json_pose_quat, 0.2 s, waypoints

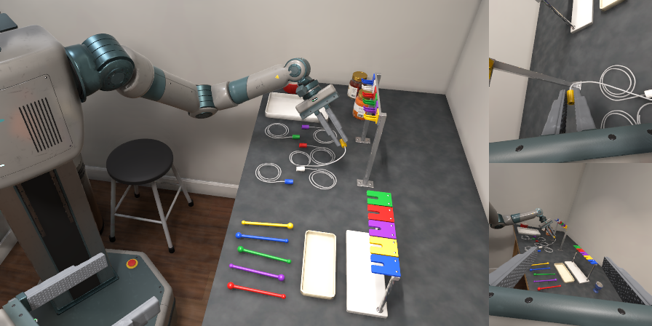R 629 -6 403, -12 98 -14, 97 15 19, 128. L 407 797 130, 75 8 -66, -45 -66 -60, 14. Camera 999 -80 941, -57 47 -67, 63 77 0
{"right": {"position": [0.629, -0.006, 0.403], "rotation": [0.448, -0.442, -0.611, -0.480], "gripper": 0.128}, "left": {"position": [0.407, 0.797, 0.130], "rotation": [0.201, -0.836, 0.358, -0.363], "gripper": 0.014}}

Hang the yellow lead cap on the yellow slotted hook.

{"right": {"rotation": [0.447, -0.442, -0.611, -0.481]}, "left": {"position": [0.407, 0.789, 0.161], "rotation": [0.273, -0.782, 0.467, -0.308], "gripper": 0.000}}
